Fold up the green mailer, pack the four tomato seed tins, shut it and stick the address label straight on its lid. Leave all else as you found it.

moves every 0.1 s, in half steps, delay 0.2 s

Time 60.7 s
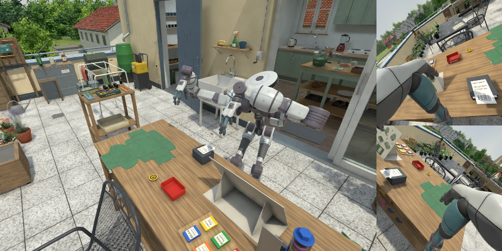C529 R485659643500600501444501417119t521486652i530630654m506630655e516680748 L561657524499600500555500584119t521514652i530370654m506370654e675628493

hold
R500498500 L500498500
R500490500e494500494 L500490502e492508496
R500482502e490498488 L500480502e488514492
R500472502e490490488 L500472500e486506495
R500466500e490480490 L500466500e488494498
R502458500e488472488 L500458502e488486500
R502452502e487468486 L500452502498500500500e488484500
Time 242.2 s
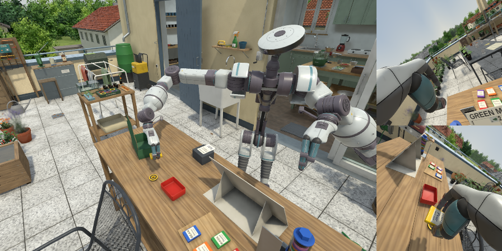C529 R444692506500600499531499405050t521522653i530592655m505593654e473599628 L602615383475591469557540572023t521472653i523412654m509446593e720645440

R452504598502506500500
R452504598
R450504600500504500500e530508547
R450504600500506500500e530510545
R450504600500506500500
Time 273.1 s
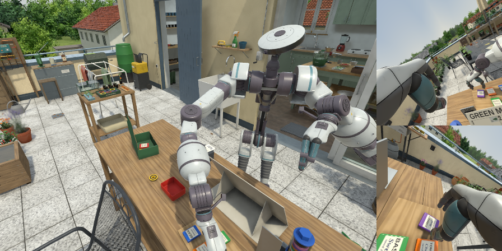C529 R525711355500600500528500404066t521515653i530601655m506601655e503621487 L602615382475592469557540572023t521472653i523412654m509446593e720646440

R504560502e522536495
R502534498e516520497
R498518500
R500516504
R500506500
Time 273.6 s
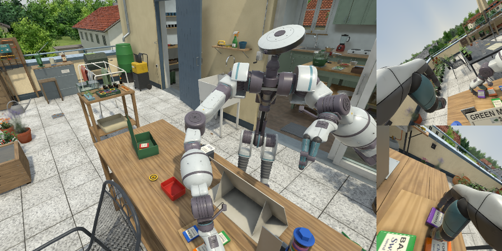C529 R526726355500600500528500404066t521515653i530601655m506601655e509631485 L602615383475592469557540572023t521472653i523412654m509446593e720645440

R500504500i500500499
hold
hold
Rt500502500i500498500m500498500
Rt500506500i500494500m500495500
Rt500509500i500491500m500491500
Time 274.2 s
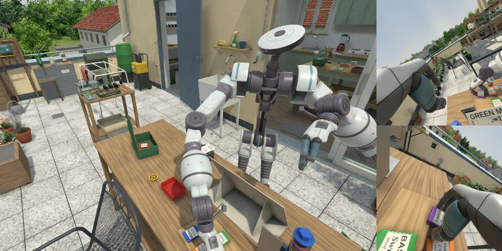C529 R526727355500600500528500404066t521515653i530601654m506601655e509631485 L602615383475592469557540572023t521472653i523412654m509446593e720646440

Rt500512500i500490500m500489500
Rt500505500i500498500m500499500
Rt501510499i500496500m500500499
Rt501515498i500493499m500498499
Rt501514498
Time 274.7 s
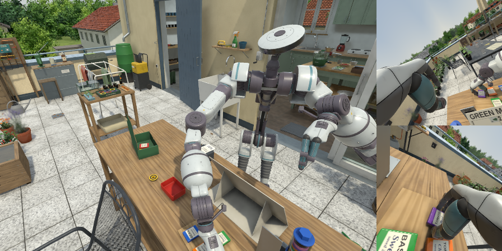C529 R526727356500600500528501404053t521520653i530592654m506594654e509631485 L602615383475592469557540572023t521472653i523412654m509446593e720646440

Rt501515498i499491499m500494499
Ri499490498
hold
R500496500
R500458500
R498414502
